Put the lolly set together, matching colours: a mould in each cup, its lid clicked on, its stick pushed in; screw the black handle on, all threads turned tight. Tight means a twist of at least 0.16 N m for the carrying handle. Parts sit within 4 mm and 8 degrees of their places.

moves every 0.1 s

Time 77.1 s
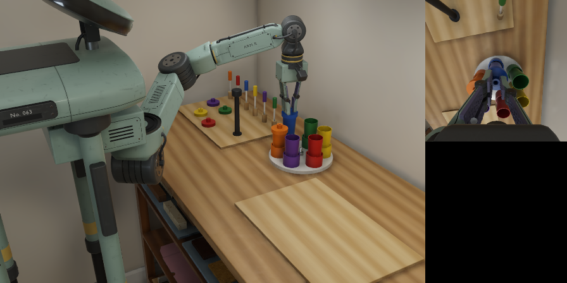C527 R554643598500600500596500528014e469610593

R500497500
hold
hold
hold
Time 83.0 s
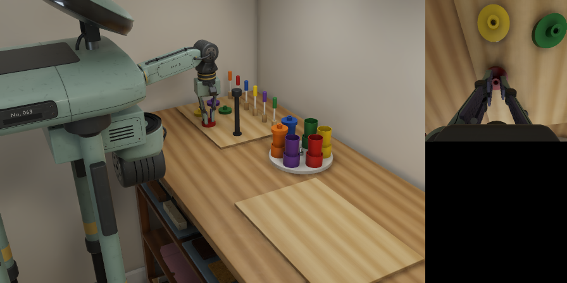C527 R489672647500600500596500527014e417625594

R501486498e502489499
R502470495
R505458485
R509460474
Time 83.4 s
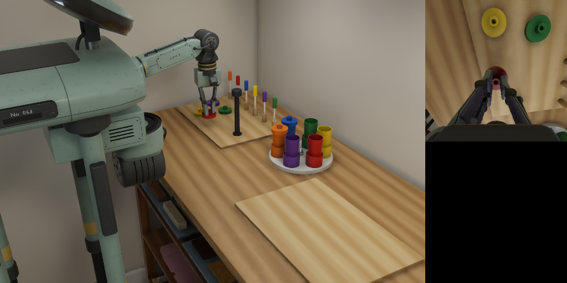C527 R490660643500600500596500527014e417620593

R514463463e498479493
R518471457e500480494
R522477453e502482495
R524483453e505487498
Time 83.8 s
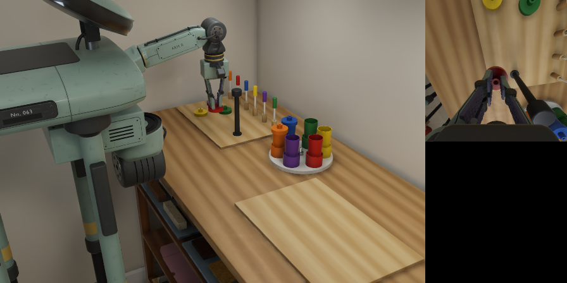C527 R497649625500600501596500527014e417611590

R528487452e509489500
R530489453e514489501
R534491455e519490503
R536493457e524488503
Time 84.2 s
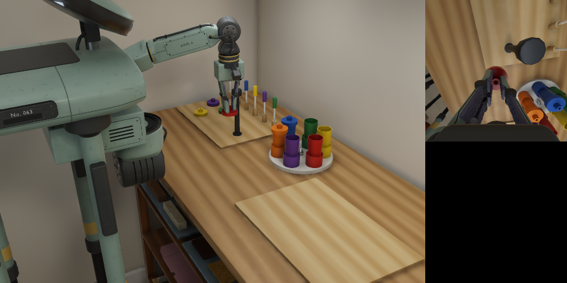C527 R509644605500600501596500527014e422607590

R538493459e529487504
R540494460e533487503
R542493463e537488503
R544494466e541488502
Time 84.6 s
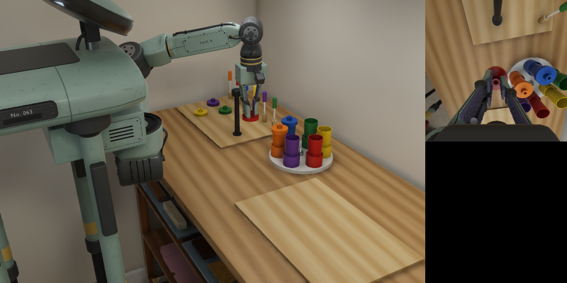C527 R525641589499600500596500527014e435601591

R546493470e544489500
R548493471e549498502
R550493474e554506503
R551493476
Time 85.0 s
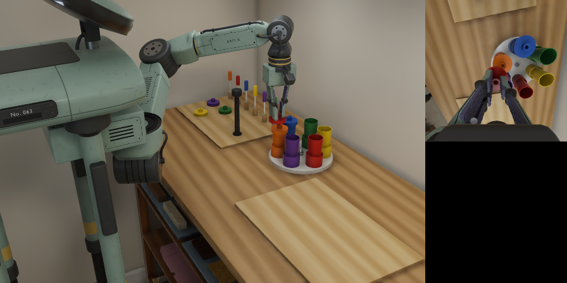C527 R545638576499600500596501527014e456600591

R551494479
R551494481
R547499485
R540505490
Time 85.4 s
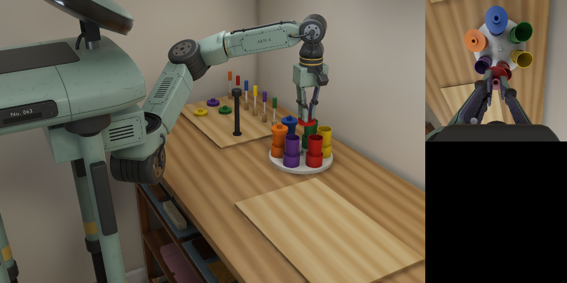C527 R565637568499600500596501527014e477599585

R526511495
R512513498e508504498
R502510501e499501501
R500505501
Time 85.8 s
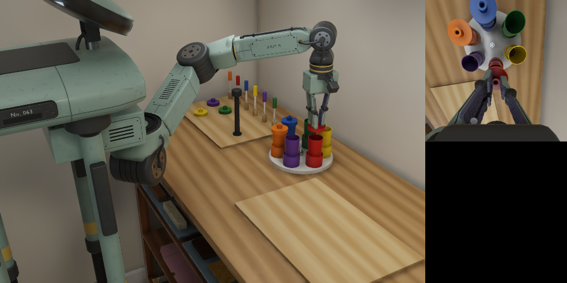C527 R570641567500600500596500527014e483601583

hold
R500501500
hold
hold
R499510500
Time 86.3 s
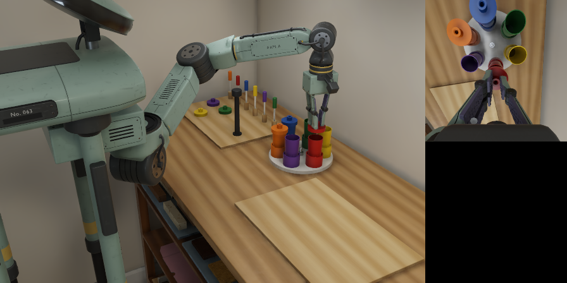C527 R570642567500600500596500527014e483601584

R499519500
R500520501
R500514500
R500510500
